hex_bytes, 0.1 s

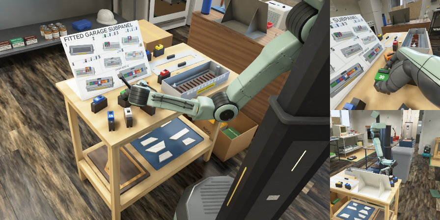R -96 731 965, -55 71 45, 63 0 78, 27, tips 19 23 149, 20 87 150, 8 53 90, -13 48 80. Base. Camera 797, 7 64 76, 99 -10 0

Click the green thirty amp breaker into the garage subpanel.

800800800800800800EBB8068117FB7FB81E7FC800800800800800800800800800
